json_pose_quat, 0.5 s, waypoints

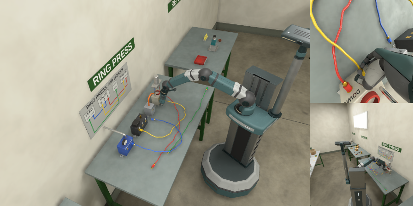R 321 -628 50, -37 -58 -72, 70 34 -63, 1, tips 19 35 107, 19 56 108, 6 45 63. Base. Camera 1258 541 1473, -42 -58 -70, -77 64 -7
{"arm": {"position": [0.321, -0.628, 0.050], "rotation": [0.026, -0.440, -0.817, 0.372], "gripper": 0.001, "thumb": [0.019, 0.035, 0.107], "index": [0.019, 0.056, 0.108], "middle": [0.006, 0.045, 0.063]}, "base": [0.000, 0.000, 0.000]}

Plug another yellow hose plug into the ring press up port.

{"arm": {"position": [0.324, -0.641, 0.055], "rotation": [0.023, -0.438, -0.818, 0.373], "thumb": [0.022, 0.061, 0.087], "index": [0.024, 0.031, 0.088]}}
